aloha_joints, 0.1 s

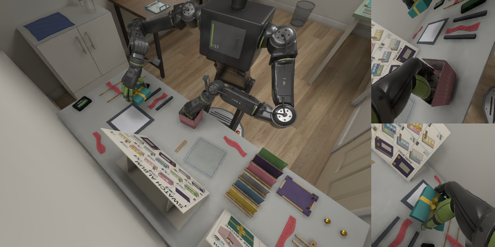R joints 48 63 -43 123 51 -82 49, 465 -270 158, 0 0 -100, 100 2 0, 94, tips 15 -10 123, 20 100 126, 4 98 126, -13 98 123, -28 96 107. L joints 60 30 -87 123 31 -69 52, 364 -21 39, 2 -1 -100, -71 70 -2, 22, tips 14 -20 124, 15 -70 126, 7 -45 63, -10 -43 56, -22 -42 51. Torso joints 448. Base. Camera 848 280 838, -45 -31 -84, -54 84 -3
[1.039, 0.518, -1.526, 2.154, 0.541, -1.203, 0.911, 0.23, 0.014, -0.020, 0.124, 0.015, -0.070, 0.126, 0.007, -0.045, 0.063, -0.010, -0.043, 0.056, -0.022, -0.042, 0.051, 0.846, 1.097, -0.753, 2.154, 0.896, -1.427, 0.848, 0.98, 0.015, -0.010, 0.123, 0.020, 0.100, 0.126, 0.004, 0.098, 0.126, -0.013, 0.098, 0.123, -0.028, 0.096, 0.107, 0.448, 0.000, 0.000, 0.000]

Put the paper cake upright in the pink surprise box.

[1.054, 0.518, -1.513, 2.170, 0.562, -1.222, 0.912, 0.29, 0.014, -0.017, 0.124, 0.014, -0.076, 0.126, 0.007, -0.044, 0.068, -0.010, -0.043, 0.059, -0.021, -0.041, 0.054, 0.846, 1.097, -0.753, 2.155, 0.896, -1.427, 0.849, 0.83, 0.014, 0.004, 0.126, 0.020, 0.095, 0.127, 0.004, 0.091, 0.126, -0.012, 0.095, 0.123, -0.028, 0.096, 0.107, 0.448, 0.000, 0.000, 0.000]
